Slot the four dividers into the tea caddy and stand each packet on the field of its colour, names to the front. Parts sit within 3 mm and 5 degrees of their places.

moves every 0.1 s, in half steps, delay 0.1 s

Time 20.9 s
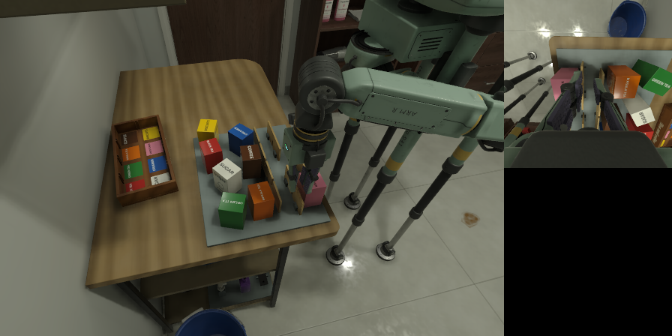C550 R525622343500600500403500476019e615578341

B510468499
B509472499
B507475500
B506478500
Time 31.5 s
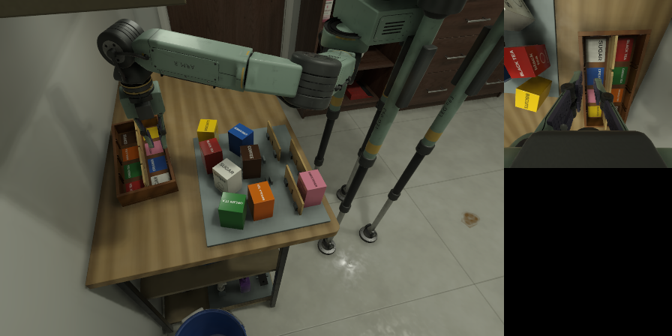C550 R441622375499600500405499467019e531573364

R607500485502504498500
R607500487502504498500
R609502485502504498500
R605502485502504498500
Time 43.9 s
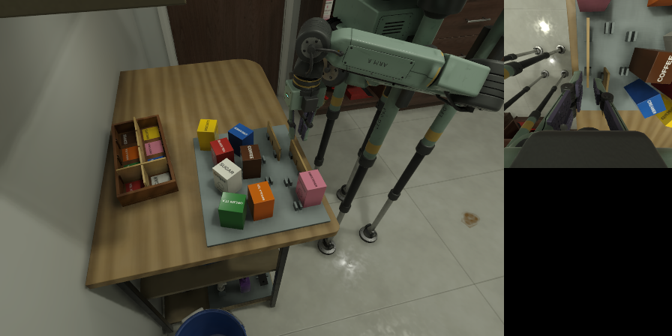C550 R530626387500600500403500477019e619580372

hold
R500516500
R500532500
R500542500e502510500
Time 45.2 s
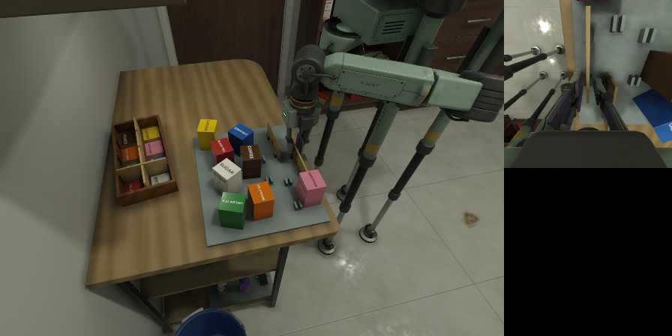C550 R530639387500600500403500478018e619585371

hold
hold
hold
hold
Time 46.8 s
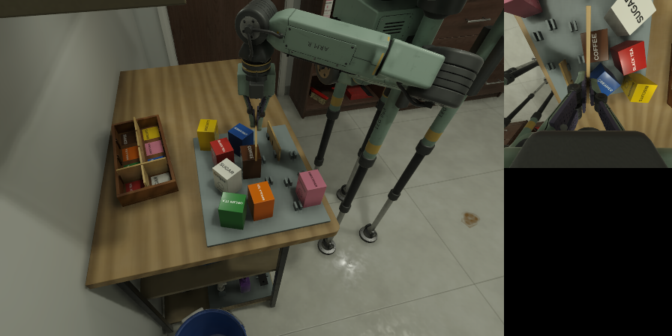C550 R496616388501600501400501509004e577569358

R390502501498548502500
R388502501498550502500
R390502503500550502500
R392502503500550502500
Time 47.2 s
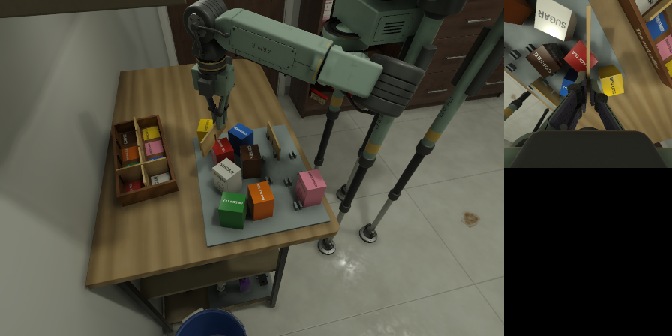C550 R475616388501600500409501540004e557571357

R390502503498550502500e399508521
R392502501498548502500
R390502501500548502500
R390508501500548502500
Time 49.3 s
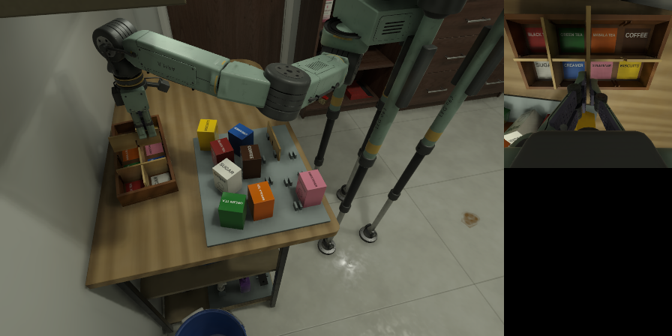C550 R427627390496600499464500593004e515582369

R502510500498500504500
R502510500
R500512500500500502500
R500512502
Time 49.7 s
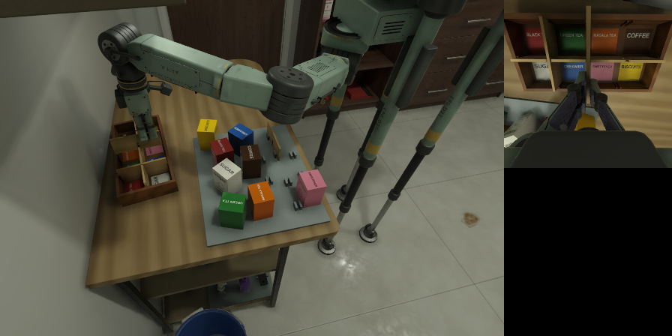C550 R427629390494600498464500593004e517583368

R502506500
R502502500500500496500
R498504498504500490500
R496506498505500488500
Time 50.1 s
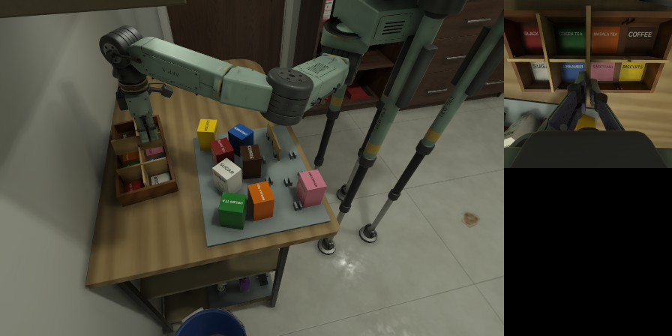C550 R428631390496600498464500593004e517584367

R496508500
R498508500
R498508500
R500510500
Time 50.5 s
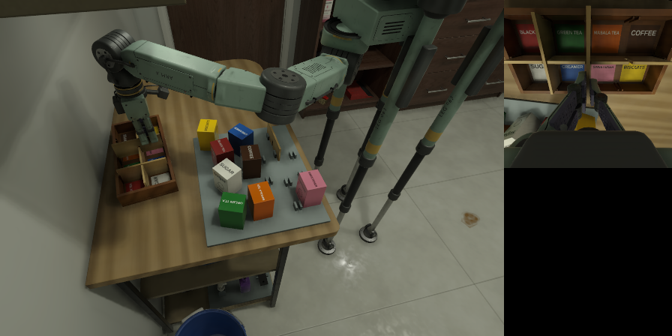C550 R427633390500600500464500593004e514585369

R500512500
R500512500
R500510500
R500510500
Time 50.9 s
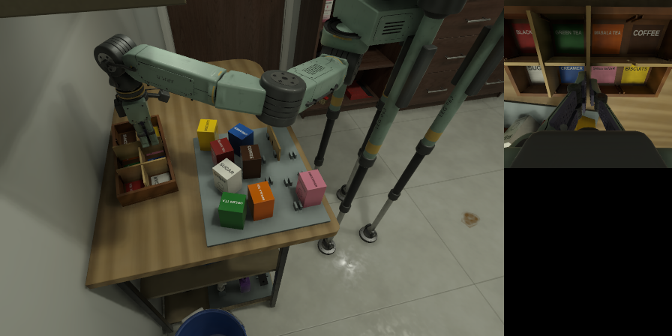C550 R427635390500600500464500593004e514586369

R500512500
R500512500
R500512500
R500510500
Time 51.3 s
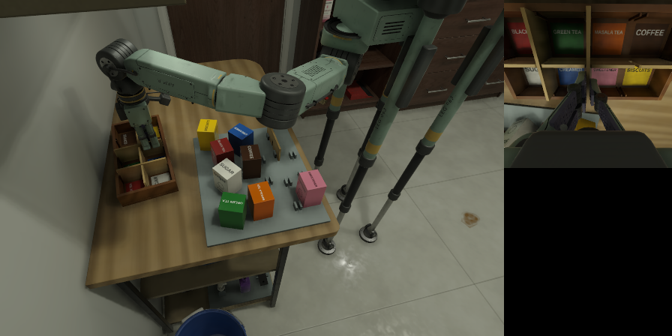C550 R427638390500600500464500593004e514587368

R500510500
hold
hold
R500502500500500500513
hold
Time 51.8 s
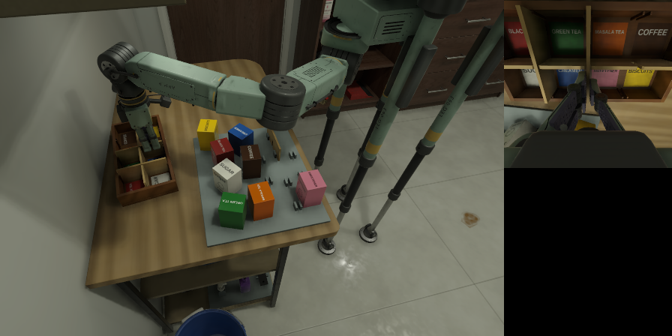C550 R427639390500600500464500593004e514588368

hold
hold
hold
hold
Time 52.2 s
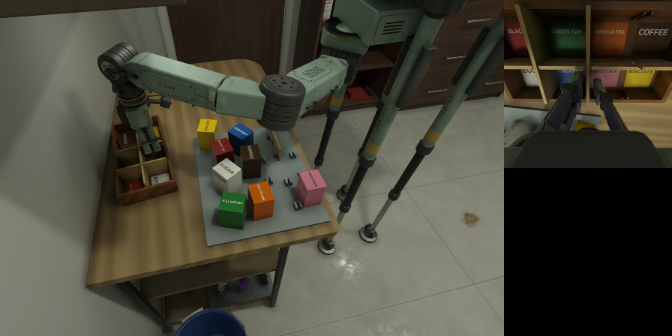C550 R427639390500600500464500593019e514588368

R500492500
R500472500
R502452500500492500500
R510446500500468500500
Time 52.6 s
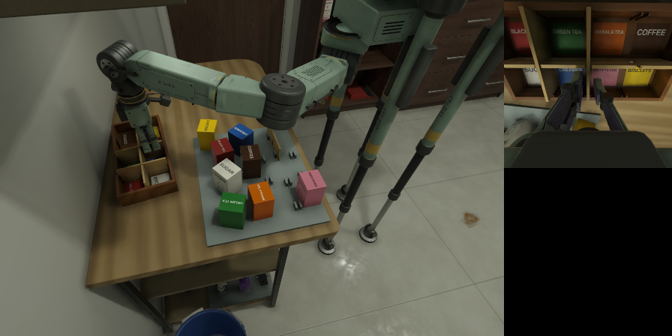C550 R427635390500600500463500593019e514585369

R522452501500442500500
R536462500500428500500
R548474500500424500500
R554484500500424500500
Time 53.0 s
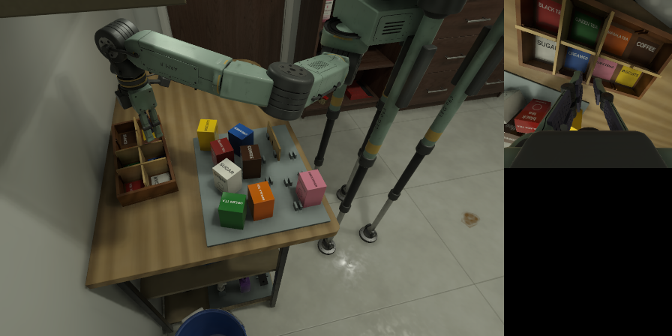C550 R433626390500600499427500568019e520579366

R556490501500420498500
R554494502502422498500
R554496500502422500500
R556496501500424500500
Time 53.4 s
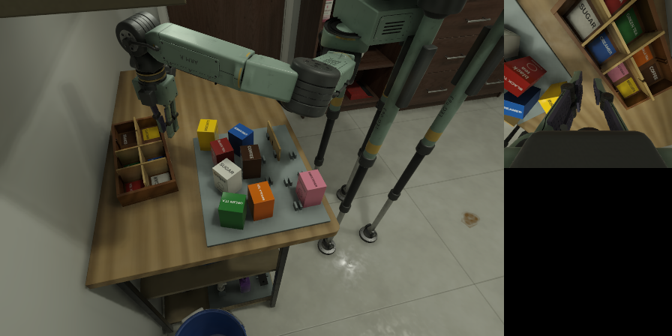C550 R444624390500600499403500522019e529575363

R556498501500424500500e554468492
R554500500502422498500e551486488
R554500500502424498500e545504484
R556500501500422500500e551496488
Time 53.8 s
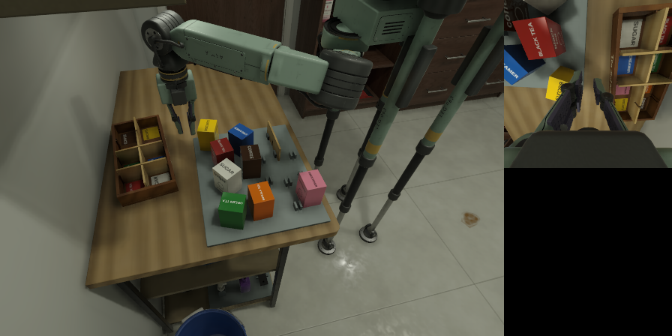C550 R456623390500600500407500464019e541571361

R556498503500422500500e549504488
R554498502502424498500e547506488
R554500500502422498500e552492494
R554498500500422500500e548504492
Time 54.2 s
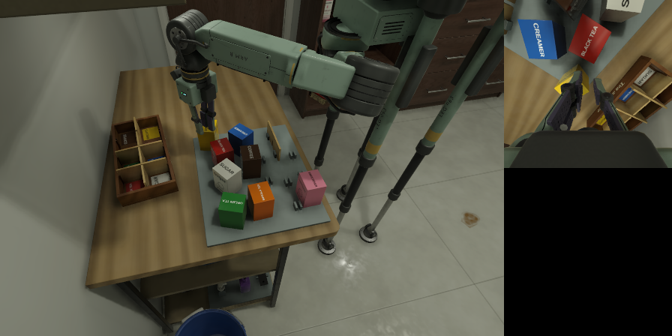C550 R470623391500600500449500414019e555570358

R556498501500424500500e550506494
R556500501500422498500e556486503
R556498501500422498500e552498500
R554498500500422500500e552504500
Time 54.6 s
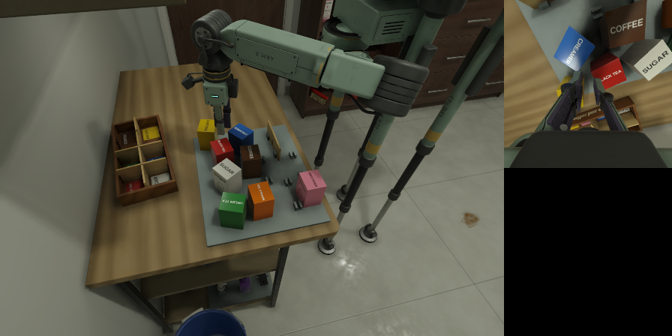C550 R481623391500600500498500400019e564570357

R554500500502422500500e558492507
R554498502502424498500e550502504
R556498501500424498500e554504506
R556500501500422498500e559494513
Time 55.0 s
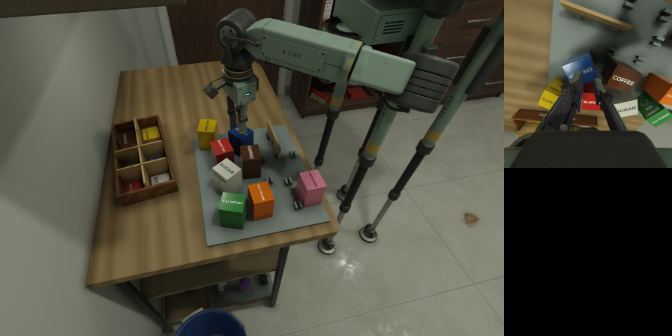C550 R494622392500600500560500420019e580571358

R556500501500422500500e558504511
R554498500500422500500e559502515
R554500500502422498500e563484527
R556502503502422498500e561502521
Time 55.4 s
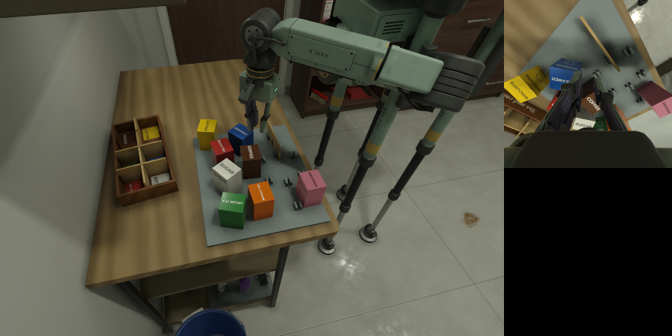C550 R505622392499600499592500460019e590571361

R552504502500428500500e555510519
R540506500500440500500e547498522
R528510499500456498500
R514514501500480498500
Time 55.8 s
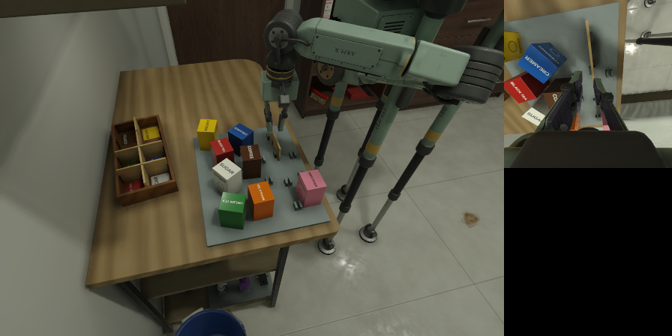C550 R516623392499600500599501514019e603570366

R504516500
hold
hold
R500500500
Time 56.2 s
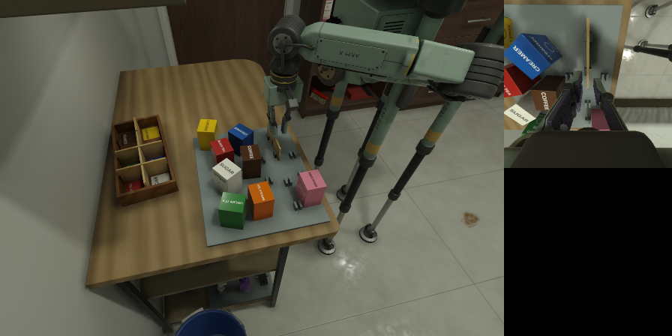C550 R518626392500600500597500522019e605570367

hold
hold
R500514500
R502532500
R502542500
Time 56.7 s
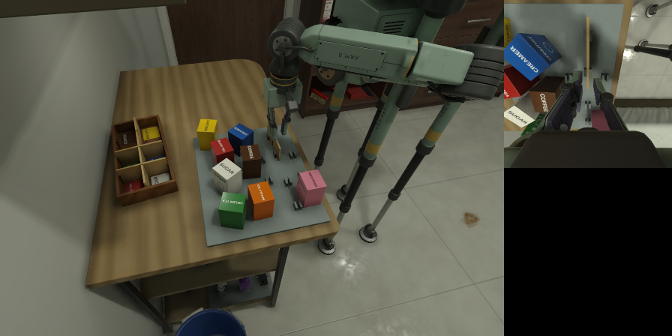C550 R518628392500600500598500522019e605570367

R502548500
R500542500
R500532500
R500518500
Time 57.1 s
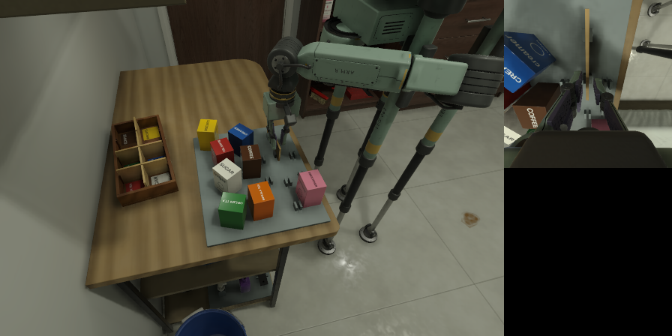C550 R518637392500600500598500522019e604573366

hold
hold
R500500500500500502481
hold
hold
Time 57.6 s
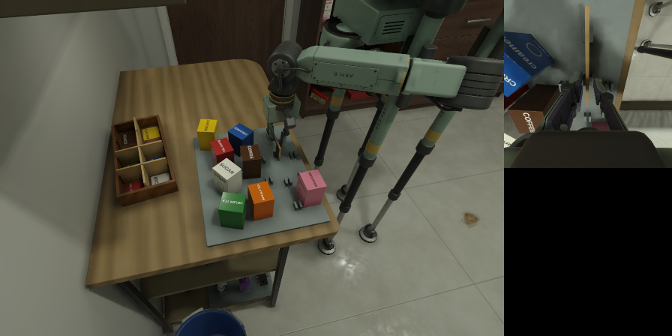C550 R518639392500600500598501522017e605574366

hold
hold
hold
hold
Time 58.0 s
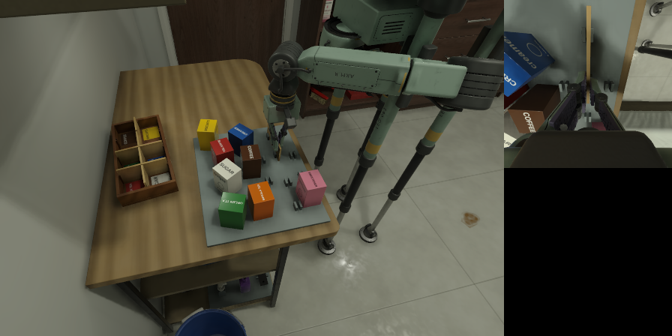C550 R518639392499600500598501522004e605574366

hold
R500476500
R498450500500502498500
R492426500500514498500
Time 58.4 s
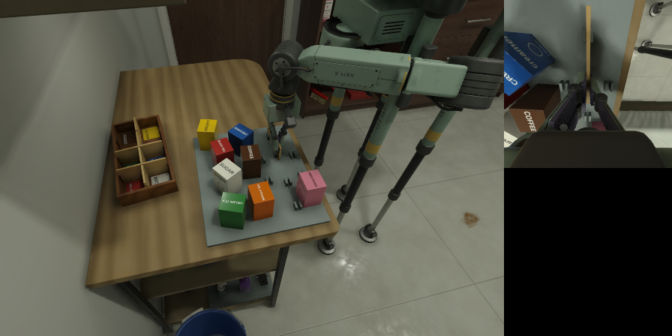C550 R518635392499600500598501522004e605572366

R478414501502526500500
R446424506502532500500
R418448508500534500500e399478471
R398470507498536500500e376504458
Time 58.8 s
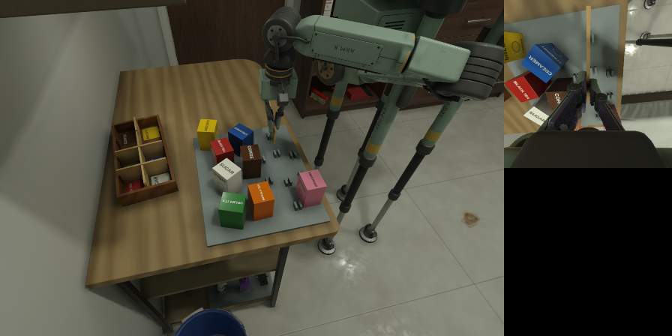C550 R512620392500600500600500506004e598568365

R392488507500536500500e368526458
R391498509500536500500e375520474
R389500509500536502500
R391500509500536504500
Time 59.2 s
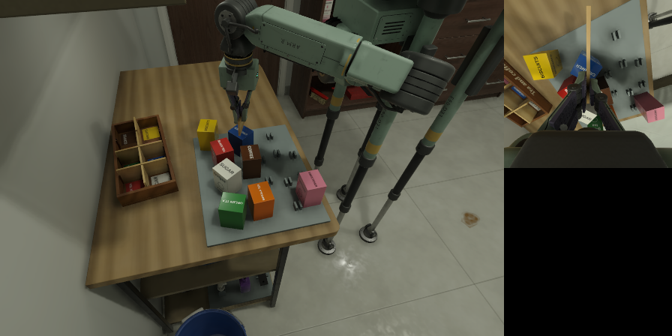C550 R486616394501600500597499475004e564570357

R389500509500536504500
R391502509498534502500
R391502509498534502500
R387500509500536502500
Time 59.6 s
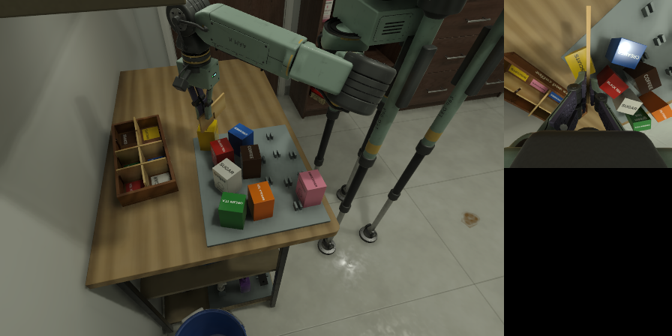C550 R465616396501600501588499453004e546571359

R387500509500536502500
R392502507500536504500e410504542
R394502507498536504500
R392500507498536502500
